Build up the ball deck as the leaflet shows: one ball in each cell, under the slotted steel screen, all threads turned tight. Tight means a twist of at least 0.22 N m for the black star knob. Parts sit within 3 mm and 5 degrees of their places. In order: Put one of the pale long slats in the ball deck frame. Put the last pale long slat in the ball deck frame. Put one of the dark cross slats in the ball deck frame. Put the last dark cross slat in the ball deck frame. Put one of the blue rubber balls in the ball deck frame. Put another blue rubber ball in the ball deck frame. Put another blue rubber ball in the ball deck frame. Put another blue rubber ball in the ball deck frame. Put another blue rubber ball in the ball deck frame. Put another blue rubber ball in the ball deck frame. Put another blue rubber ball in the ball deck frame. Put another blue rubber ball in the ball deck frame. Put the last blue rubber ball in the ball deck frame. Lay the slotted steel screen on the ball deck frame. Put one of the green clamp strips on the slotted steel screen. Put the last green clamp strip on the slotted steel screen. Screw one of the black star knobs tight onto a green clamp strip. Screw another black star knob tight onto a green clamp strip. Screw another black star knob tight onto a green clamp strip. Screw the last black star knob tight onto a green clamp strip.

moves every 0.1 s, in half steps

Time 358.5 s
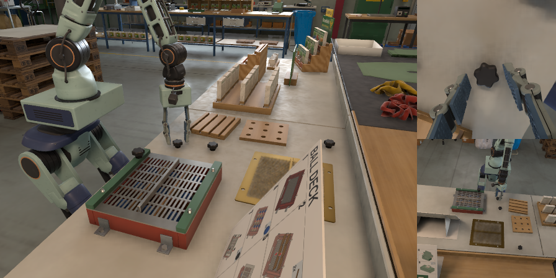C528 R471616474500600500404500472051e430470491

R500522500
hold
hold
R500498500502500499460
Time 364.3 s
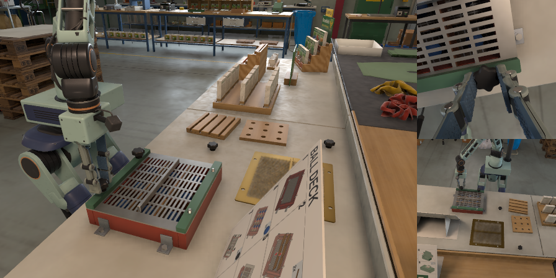C528 R433602391501600500463500407031e422473456

R498508496500618500500e539516510
R498508496500620500500e539518511
R498508496500620500500e540520513
R496508497500618500500
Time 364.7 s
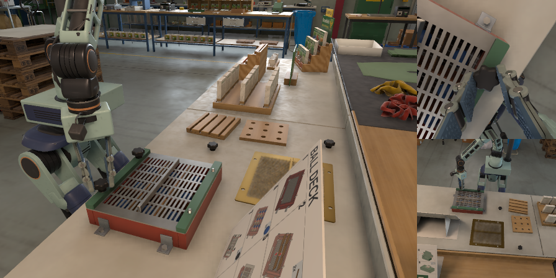C528 R433602391501600500405501470031e430476459

R496508497500620500500
R496508497500620500500
R496506497500620500500
R495504498501620502500e548532516
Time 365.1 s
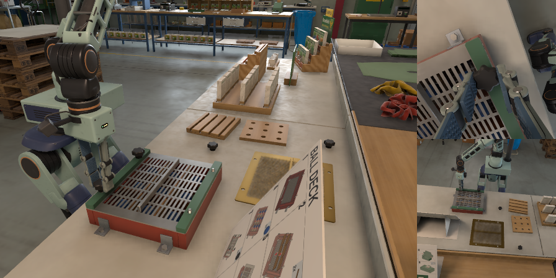C528 R433602391501600500417501556031e438481462

R495504498501618502500
R495504498499618503500
R495504498499620503500
R493504499501616502500e544542511
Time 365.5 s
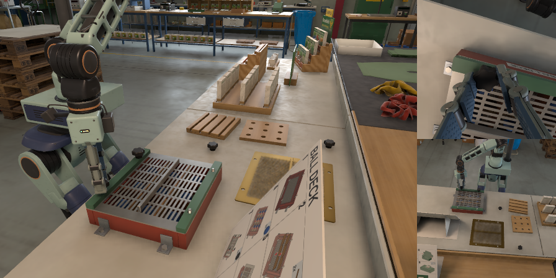C528 R434602391502600500490501600031e447487466

R493504499501598502500
R493504499501572502519
R493504499501542502500
hold
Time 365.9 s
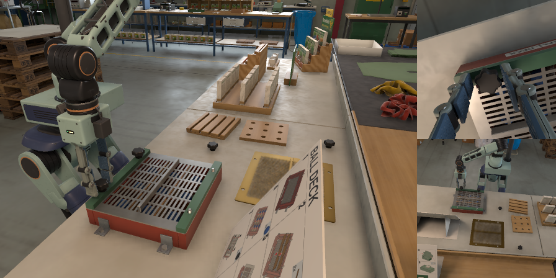C528 R433602391501600500534500594049e452493467

hold
R500500500500492500500
R500500500500452500500
R500500500500408500500
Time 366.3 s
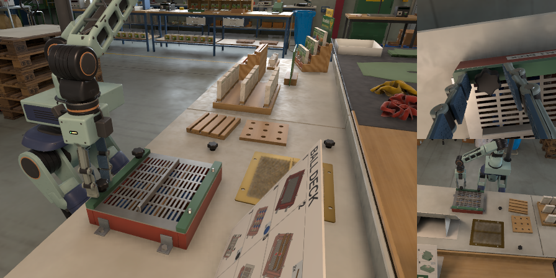C528 R433602391501600500510500599050e451491466

R500500500500388500500e468468490
R500500500500382500500
R503500501500382500500
R502498499500382500500
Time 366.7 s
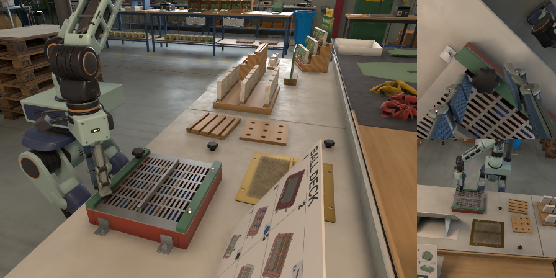C528 R433602391501600500430501571050e443484464

R500498500500384500500e461474486
R500500500500384500500
R500500500500384500500
R500500500500384500500
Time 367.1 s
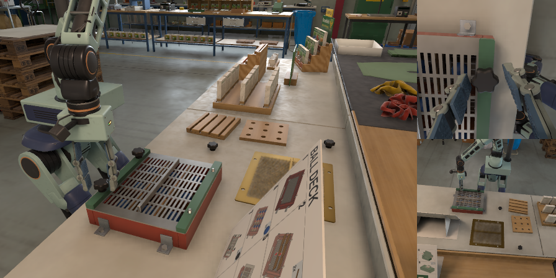C528 R433602391501600499400501491050e434478460

R500500500500386500500e465484484
R500500500500384500500
R502500499500386500500
R500500500500384500500
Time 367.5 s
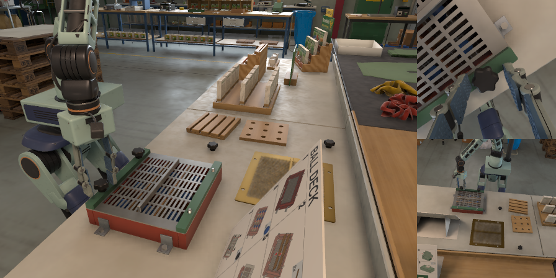C528 R433602391501600499443500418050e425475457

R500500500500384500500
R501500502500384500500e473492487
R500500500500386500500
R501500502500384500500
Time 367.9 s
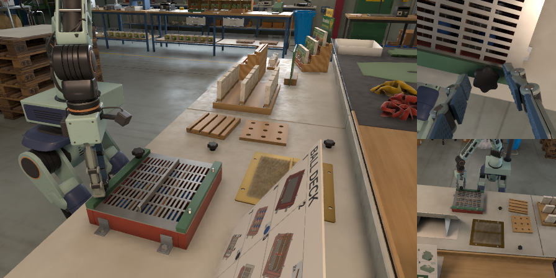C528 R433602391501600500528499404050e419473454

R500498500500386500500
R502498499500384500500
R502500499500386500500
R500500500500386500500
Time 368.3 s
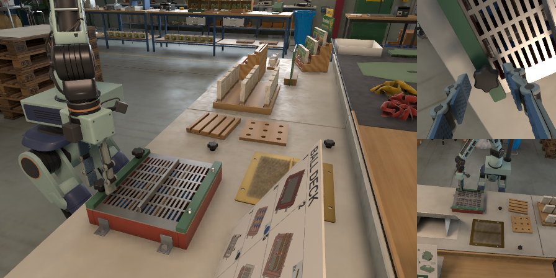C528 R433602391500600500591500459050e412472450

R500500500500382500500e477498489
R500500500499390498500e470498486
R502500499499432498500
R500500500500476500500
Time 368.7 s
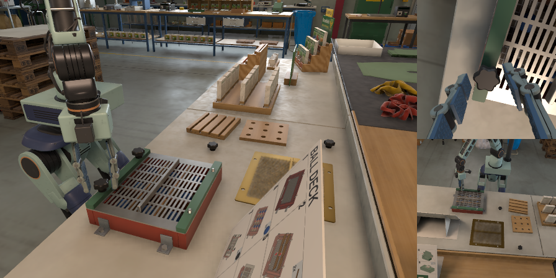C528 R433602391501600499598499521050e406471448

R501500502
hold
R500500500500502500460
R500500500500500500460
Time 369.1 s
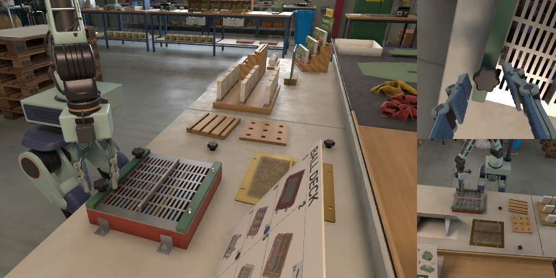C528 R433602391500600500598500521044e406471448

R500500500500500500460
R500500500500500500461
R500500500
hold
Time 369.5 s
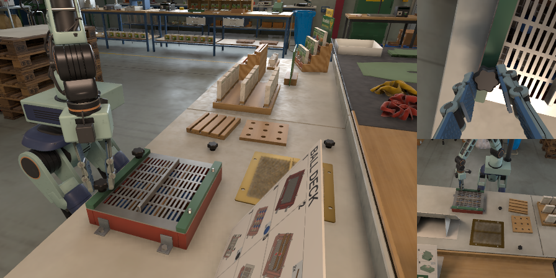C528 R433602391500600500598500522032e406471448

R500500500500508500500
R499500503500550500500
R499500503500594500500
R499500503500616500500
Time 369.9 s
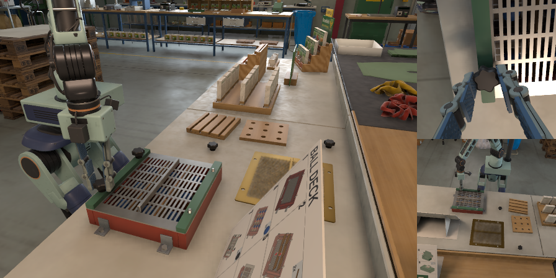C528 R433602391501600500597499474032e409471449

R499500503500620500500
R499500503500618500500
R499500503500616500500
R499500503500616500500
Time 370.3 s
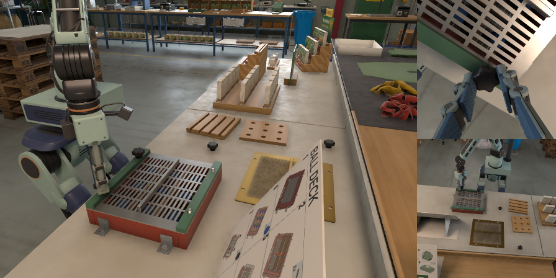C528 R433602391501600499541499409032e414472452

R499500503500616500500
R499500503500620500500
R498500501500618500500
R498500501502616499500
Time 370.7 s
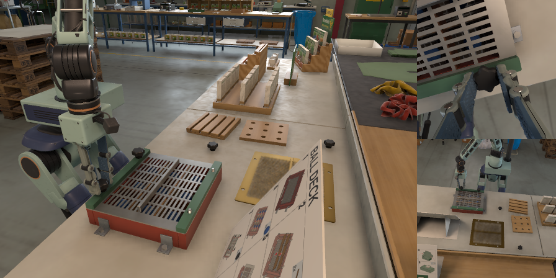C528 R433602391501600499454500411032e420473455

R498500501502620499500
R498502501500618500500e540514518
R498502501500620500500
R496502502501616502500
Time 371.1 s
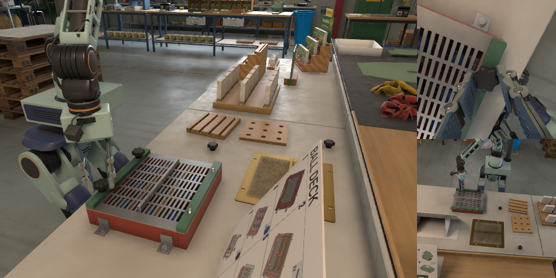C528 R433602391501600499402501480031e428476458

R496502500500618500500
R496502500500618500500
R496502500501620502500e545526518
R494502501501618502500
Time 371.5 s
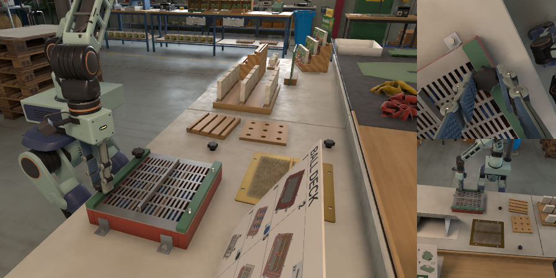C528 R433602391501600500423501564031e437480462

R494502501501618502500
R494502501501618502500e546534515
R494502501501616502500
R494502501501596502500
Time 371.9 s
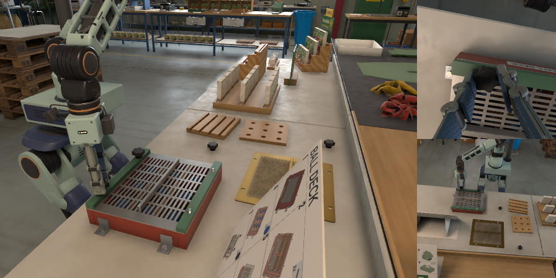C528 R433602391501600499498501600031e446486465

R494502501501572502519
R494502501501538502500
R495502503501514502500
R498500501
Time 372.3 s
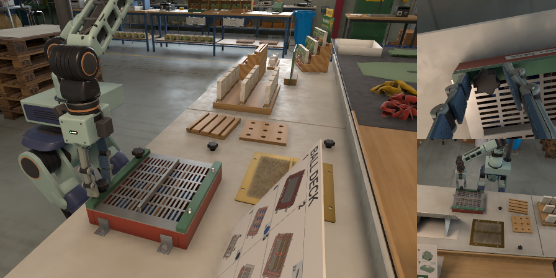C528 R433603391501600500523500597050e449489466

R500500500500492500500
R499500498500450500500e487488496
R500500500500406500500
R501500502500388500500
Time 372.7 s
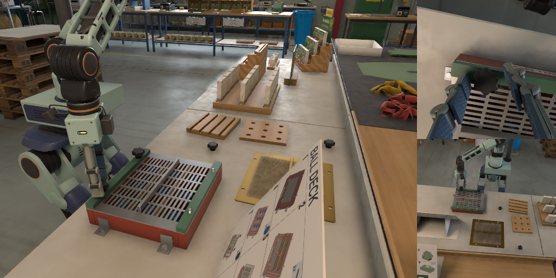C528 R433603391501600500476501597050e446486465

R500500500500384500500
R502500499500384500500e462474483
R502498499500382500500
R500498500500386500500
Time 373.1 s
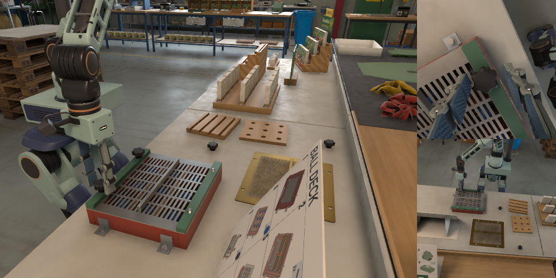C528 R433603391500600499410501543050e437480462

R500500500502386499500
R500500500502386499500
R502500499500382500500e466484486
R500500500500386500500
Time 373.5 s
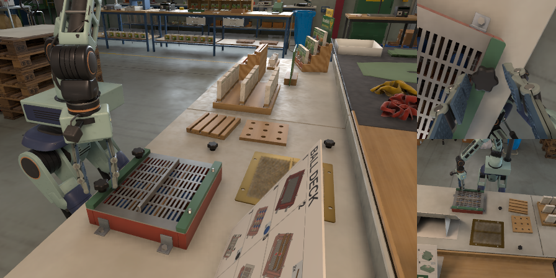C528 R433603391501600500409501459050e428476458

R501500502500384500500
R500498500500382500500
R500500500500386500500
R502500499500384500500e473492487
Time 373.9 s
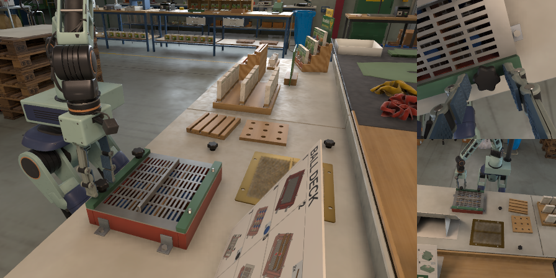C528 R433603391500600500474500403050e420473455

R500500500500384500500
R501500502500386500500
R500500500500386500500
R500500500500382500500
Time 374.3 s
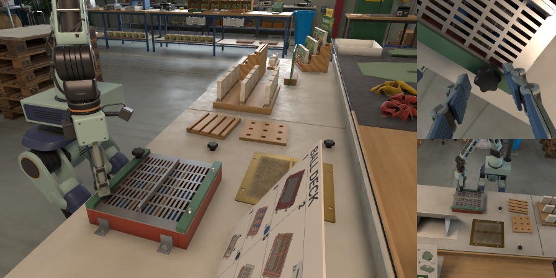C528 R433603391500600500558500419050e414472452

R500500500500384500500
R500500500499386498500e477498489
R500500500501384497500
R501500502500384500500
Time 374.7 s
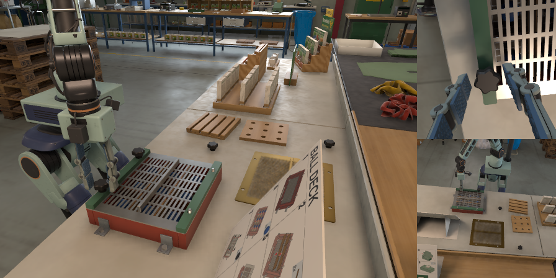C528 R433603391501600500600499493050e408471449

R500498500500394500500e459500481
R502498499500434500500
R499500498500478500500
hold
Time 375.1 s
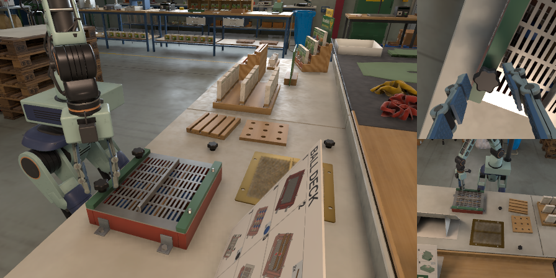C528 R433603391500600500594500534050e403471446

hold
R500500500499502498460
R500500500499502498460
R500500500500500500460
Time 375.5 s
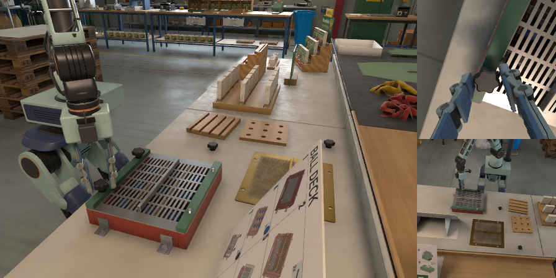C528 R432603391501600499595499533033e402471446

R500500500500500500461
R502500499500500500500
hold
R500500500500508500500
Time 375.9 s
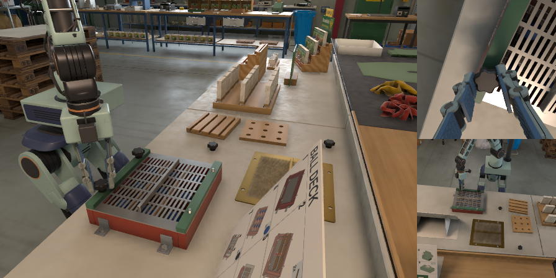C528 R433603391501600500595499532031e403471446

R500500500500550500500
R500500500500594500500
R500500500500614500500
R498500501503618501500
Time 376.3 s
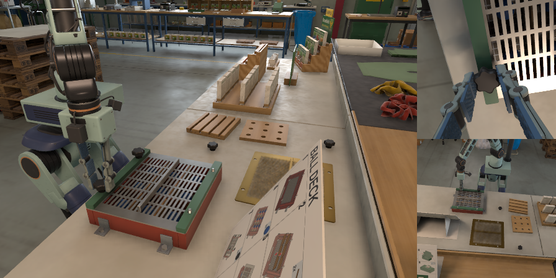C528 R433603391501600499594499465031e406471448

R497500499503620501500
R497500499501620502500
R496500500501620502500
R496500500501618502500
